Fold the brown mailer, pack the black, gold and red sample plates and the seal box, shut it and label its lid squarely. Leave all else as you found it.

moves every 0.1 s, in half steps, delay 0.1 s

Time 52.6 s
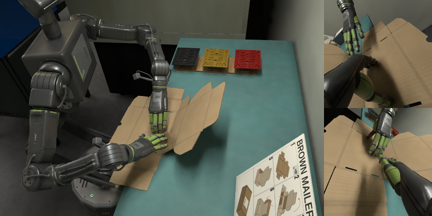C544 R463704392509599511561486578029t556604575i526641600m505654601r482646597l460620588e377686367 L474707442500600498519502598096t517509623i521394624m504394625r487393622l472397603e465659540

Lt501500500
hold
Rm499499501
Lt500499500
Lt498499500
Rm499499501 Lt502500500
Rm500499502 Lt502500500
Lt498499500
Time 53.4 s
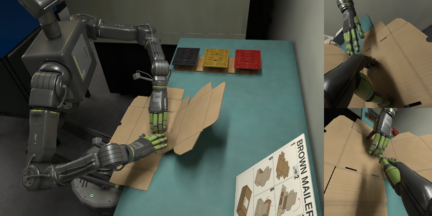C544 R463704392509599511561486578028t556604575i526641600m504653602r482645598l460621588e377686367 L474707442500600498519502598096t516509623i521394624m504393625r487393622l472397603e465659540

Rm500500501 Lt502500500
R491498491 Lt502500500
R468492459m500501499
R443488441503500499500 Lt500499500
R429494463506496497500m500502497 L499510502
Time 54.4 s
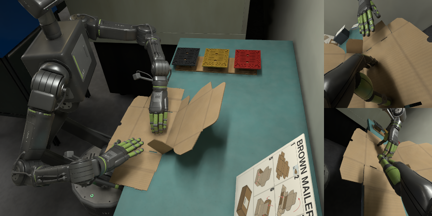C544 R439706390514597521555474579028t556604575i526641600m504652604r482645598l460621588e357694380 L474707442500600498518502598096t517509622i521394624m505393625r487393622l472397603e465659539

R415524563516488491500 L506510501
R415524563518488492500 L508508502505496498500m497501501
R418524562519490490500 L508508502504494500500t499499500m497502501
R422528562516490491500 L508510502
R437536561514490492500e440474567 L507510504503496499500t496499500
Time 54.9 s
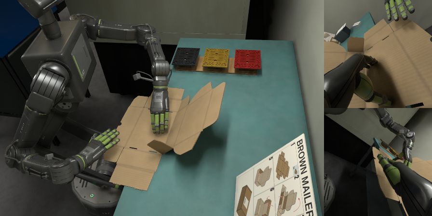C544 R416712407521590538544457578027t556604575i526641600m504650606r482645598l460621588e337699404 L475707442499600498515502599096t519509622i521394624m504391625r487393622l472397603e465659539

R456546555510492494500e443460537 Lt501499501m497504502
R482560549505496498500e466474525 L505508503
R503566545 Lt501500501m498505502
R519562540502500501500e506510515 L505510503m498505501
R531548531e509508489 Lm498505501
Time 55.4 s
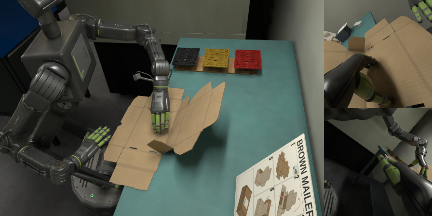C544 R406727421523586546538449577027t556604575i526641600m504650606r482645598l460621588e327694417 L476707442500600498514502599096t518509623i521394624m504392625r487393622l472397603e465659539

R543522517e521514475 Lt496499500m498506501
R547494505 Lt499499500
R534466500 Lt497498500
R520446502 Lt497498500
R516436500 Lt501499500m499505501
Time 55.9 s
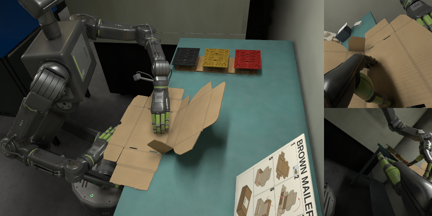C544 R415730425522586546538448577027t556604575i526641600m504650606r482645598l460621588e332697412 L476707441500600498514502599096t517509623i521394624m503393625r487393622l472397603e465659539

R523436496 L502512505504498500500t501498500m500505501
R536442493 Lt501498501
R548450492 Lt503498501
R557462488 Lm502504501
R562474486l496504494 Lt499497501
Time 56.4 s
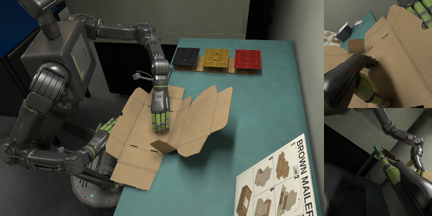C544 R422715424523586547538448576027t556604575i526641600m504650606r482645598l463619590e336698404 L476705441501600499513501599096t516511622i521394624m501394625r487393622l472397603e465657538

R561488488l495506492 Lt503498501
R556498490l494506491 L498522508t502498501m503504501
R552506488l494506491 Lt503499500m504504501
R543508489l493504493
R524506493l493503493 Lt500499500m504506502
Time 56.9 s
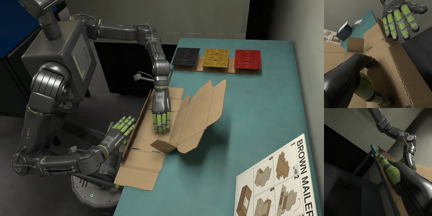C544 R436713420523586546537448577027t556604575i526641600m504650606r482645598l465622587e350702394 L477707442500600498512502599096t517509623i521394624m502392625r487393622l472397603e465658539

Rl493502494 Lt499500500m504506502
Rl492501495 Lt497499500
Rl493501495 Lt501500500
Rl494499497 Lm503506501
Rl495502493 Lt498500500
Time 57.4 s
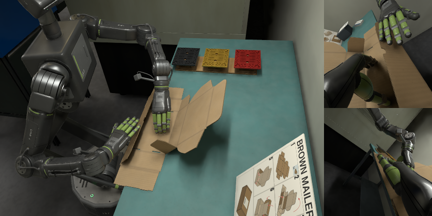C544 R439713420523586546537448577027t556604575i526641600m504650606r482645598l459624584e352702393 L477707442500600498512502599096t517508622i521394624m504393625r487393622l472397603e465659539

Lm503506501
Rl497502494 Lt501500500
Rl498501498 Lt501500500
Rl499499501 Lt500500501
Rr500497503l500498503 Lt497499500m501506502
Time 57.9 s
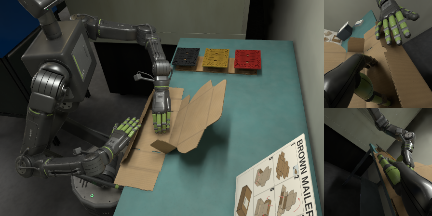C544 R439714419523586546538448577027t556604575i526641600m504650606r483645597l455627575e352702393 L477707441500600498512502599096t517509622i521394624m505394625r487393622l472397603e465659539

Rr499497503l500498504 Lt502500500
Rr499498501l501498505 Lt502500500
Rr498501498l501498505 Lt501500500
Rl502497505 Lt499500500
Rl502496506 Lt497499500m501505501
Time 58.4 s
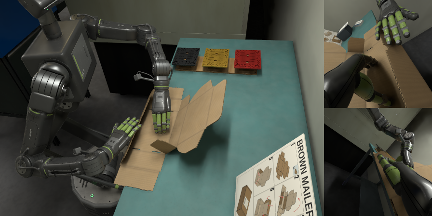C544 R440713419524585546538448577027t556604575i526641600m504650606r483643599l455627577e352702393 L477707441500600498512502599096t518509623i521394624m505394626r487393622l472397603e465659539

Ri500500499l503497506 Lt502500500
Rl503497506 Lt502500500m500505501
Rl504496507 Lt501500500
Ri500501499l504496507 Lt499499500
Ri501504495l505496507 Lt497499500
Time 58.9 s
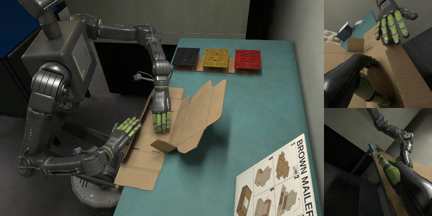C544 R440713419524585546538448576026t556604575i526639602m504650606r482645597l457627579e353702393 L477707441500600498512502599096t517509622i521394624m504394625r487393622l472397603e465659539

Rr501500500l505495508 Lt502500500
Rl504493510 Lt502500500
Rl504492510 Lt501500500
Rl504492510 Lt497499500
Rl504492510 Lt502500500m501504501
Rl504491510 Lt502500500
Lt501500500
Rl504490511 Lt497499500m500504501
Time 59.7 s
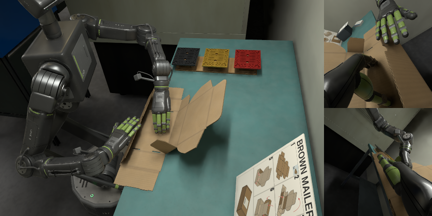C544 R440712419525585547538447576027t556604575i526640601m504650606r483645597l459625582e353702393 L477707442500600498512502599096t517509622i521394624m504394625r487393622l472397603e465659539

Rl504490511 Lt501500500
Rl505490511 Lt501500500
R480510498l505489511 Lt502500500
R450510491
R427512483497500505500
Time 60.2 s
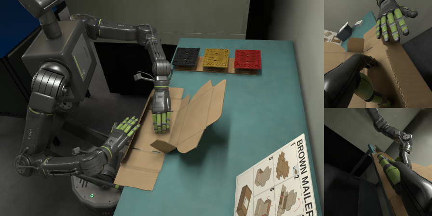C544 R438712419525585547537447576027t556604575i526640601m504650606r483645597l459625582e352702394 L477707442500600498513502599096t518509622i521394624m504393625r487393622l472397603e465659539

R419514478l506487514
R424518467497502510500i500503496l504486514 Lt500501500m500505502
R440516456495504513500r497500501l501490510 Lt499500500
R457508442490504515500r492502498l500494506 Lt496500500
R468502430481502517500m500503497r489503497l502495505 Lt500500501m500508501
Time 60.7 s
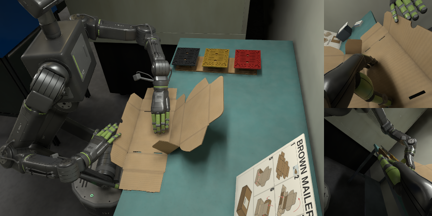C544 R419713411522588542538453579027t556604575i526640601m505650606r491641601l461617591e337695399 L476707441500600498513502599096t519509622i521394624m504391625r487393622l472397603e465659539

R474500424475500516500r488503497l504494505
R475500420472502517500r487504495l505495505 Lt501500500m499509502
R479500422472502517500m500503496r488504495l505496504 Lt499500499m500508501
R487498429475500516500r497502498l502499501 Lt496500499m500508501
R503488440481498510500m500501499r503500500l500501499 Lt499500500m501508502
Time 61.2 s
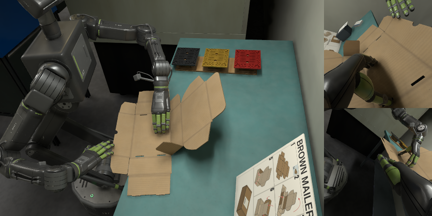C544 R412713389510598520542478588029t556604575i526640601m505654601r478646596l464615594e335686389 L476707441500600498513502599096t519509622i521394624m504393625r487393622l472397603e465659539

R527478460489498508500m500499501l499502498 Lt499499500
R548470476495498504500r503499501l498503497 Lt497499500
R557468484497496501500l497505495 Lt501500500
R560468490498496499500l497505494 Lt501501500
R563472503500498500500m496498502l498505495 Lt500503501
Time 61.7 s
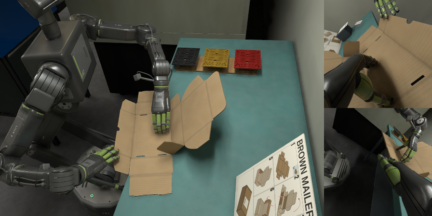C544 R421706380506599513539486591030t556604575i526640601m511656599r482645597l462619589e345681376 L477707441500600498512502599096t517508622i521394624m504395626r487393622l472397603e465659539

R559478517499498502500 Lt496503500m501505501
R553484536496496503500m494496505e538478468 Lt493503500m501504501
R543492551496494503500m493496505 Lt497503499
R530502558496492503500m492495506 Lm501503501
R519506549497492501500m493495507 Lt503502499m501503501
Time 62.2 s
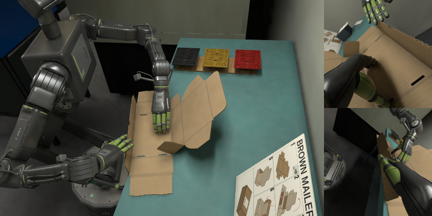C544 R435701387505599515534484593030t556604575i526640601m505658596r482645597l460623585e356677367 L477707441500600498512502599096t513512623i521394624m504396626r487393622l472397603e465658539

R507506529m495494507 Lm501503501
Rm497492509 Lt503501500m501502501
Rm499490511r502500501 Lt502500500
Rm500491510r503500501 Lt501499500
Rm500491510 Lm501502501
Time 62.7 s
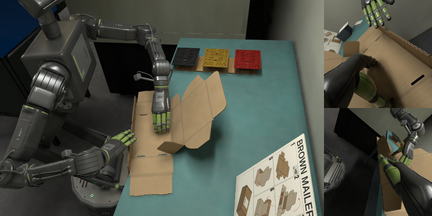C544 R437702392506599516532483593030t556604575i526640601m501656598r480646597l460623585e359677366 L477707442500600498512502599096t516513622i521394624m504395626r487393622l472397603e465659539

Rm501490511r503499501 Lt500498500m500501500
Rm501490511r503499500 Lt501497501
Rm501489512r503500499 Lt501496501
Rm501489512r503500500 Lt501495501
Rm501488513r502499501 Lt500494501
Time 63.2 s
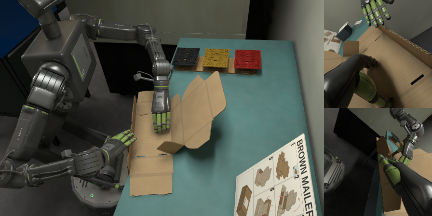C544 R437701392506598517532482593029t556604575i526641601m503656599r483645597l460623585e359677366 L477707442500600498513502599096t516511622i521394624m504394625r487393622l472397603e465659539

Rm501487513r501499501
Rm501487513 Lt500497500m501502501
Rm501487513
Rm501487513
Rr500499501 Lm501502502
Rm501486514r499501500 Lt499498501
hold
Rm501485514
hold
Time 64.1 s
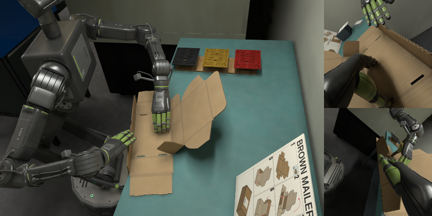C544 R437701392506598517531482593029t556604575i526641601m504655600r483645597l460623585e358677366 L477707442500600498512502599096t516508623i521394624m504394626r487393622l472397603e465658539

Rm501485515 Lm501500500
Rm501485515
hold
hold
Lm500500501
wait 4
Rm500485514 Lm501499500
hold
hold
Rm500484514
hold
Rm500483515
hold
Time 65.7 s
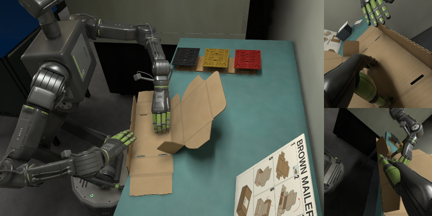C544 R437701392507598517531481593029t556604575i526641601m505654601r483645598l460623585e358677366 L477707442500600499512501599096t516508623i521394624m504394625r487393622l472397603e465658539

Lm501499500
hold
hold
hold
Rm500483516
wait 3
Rm499482516
hold
hold
R499510502490500506500
hold
Lm501498501
hold
hold
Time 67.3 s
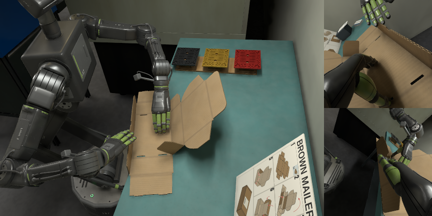C544 R437701392507598517531482593029t556604575i526641601m504654602r483645598l460623585e359677366 L477707442500600499512501599096t516508623i521394624m504394625r487393622l472397603e465658539

hold
hold
Rm500482516
hold
hold
Rm499481516
Lm501498500
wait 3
Rm500482517
hold
Lm501498500
Rm500482516
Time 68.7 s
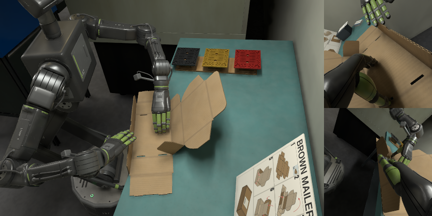C544 R437701392507598517531482593028t556604575i526641600m504654602r483645598l460623585e359677366 L477707442500600499512501599096t516508623i521394624m504394625r487393622l472397603e465658539

Rm499483515
hold
hold
Rm499482516
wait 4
Rm500482515
hold
Rm500481515
hold
Rm499481516
Rm499482516 Lm501498499
hold
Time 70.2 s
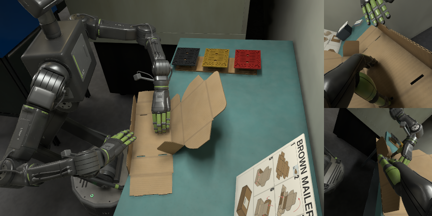C544 R437701392507598517531481593028t556604575i526641600m505653601r483645598l460623585e359677366 L477707442500600499512501599096t516507623i521394624m504394625r487393622l472397603e465658539

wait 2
Lm501499501
Rm499481517
Lm500500501
Rm499481518
Rm499480518 Lm500500501
hold
